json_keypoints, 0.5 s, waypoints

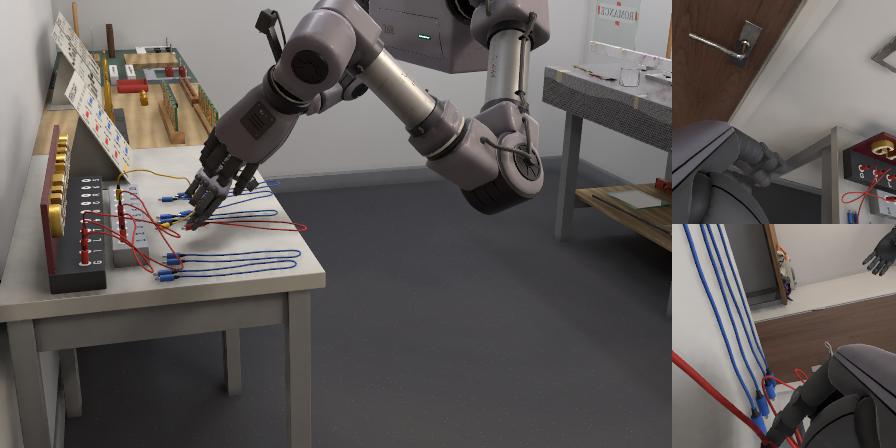R 397 -322 48, 70 7 -71, 19 94 28, 1, tips 13 34 125, 21 56 126, 5 44 67, -12 41 60, -27 39 54. L 498 250 369, -33 -83 -46, -84 3 55, 96, tips 15 12 123, 26 -105 124, 5 -106 125, -16 -106 122, -40 -102 103. Base. Camera 905 1316 648, -43 -84 -34, -89 46 0
{"right": {"points": [313.7, -329.9, 133.4, 395.4, -331.6, 45.0, 399.4, -312.2, 50.7], "thumb": [12.7, 34.4, 124.8], "index": [21.2, 56.4, 126.4], "middle": [5.0, 43.6, 66.9], "ring": [-11.5, 41.2, 59.5], "little": [-27.4, 38.7, 54.0]}, "left": {"points": [536.8, 349.1, 423.7, 449.2, 251.4, 400.6, 546.2, 248.4, 336.9], "thumb": [15.1, 12.0, 123.1], "index": [25.9, -105.4, 124.4], "middle": [5.0, -106.2, 125.3], "ring": [-16.1, -106.3, 121.7], "little": [-39.7, -102.1, 103.2]}, "base": [0.0, 0.0, 0.000]}

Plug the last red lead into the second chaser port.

{"right": {"points": [340.7, -281.8, 209.3, 388.7, -270.6, 99.4, 398.1, -254.0, 107.2], "thumb": [14.4, 40.6, 123.4], "index": [21.1, 49.6, 124.3], "middle": [5.0, 43.6, 67.4], "ring": [-11.6, 41.2, 60.0], "little": [-27.4, 38.7, 54.2]}, "left": {"points": [536.7, 349.2, 423.4, 449.1, 251.5, 400.2, 546.0, 248.6, 336.6]}, "base": [-0.1, -0.2, 0.000]}
